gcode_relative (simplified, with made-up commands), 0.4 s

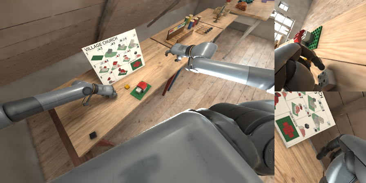R 498 -478 199, 46 -27 -85, 83 47 31, 36, tips 17 10 123, 27 82 125, 6 43 75, -13 40 66. L 502 -7 24, 28 -19 -94, 32 94 -9, 31, tips 17 -13 123, 26 -76 125, 6 -44 75, -13 -40 66. Camera 113 -30 602, 49 -23 -84, -43 -90 0

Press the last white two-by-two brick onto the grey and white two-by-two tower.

T2 G91 G1 X0.0 Y0.0 Z-1.3 A0.0 B0.0 C0.0 S21.5
T2 M100 (thumb) 0.1 -5.4 0.0
T2 M100 (index) -0.1 6.3 0.0
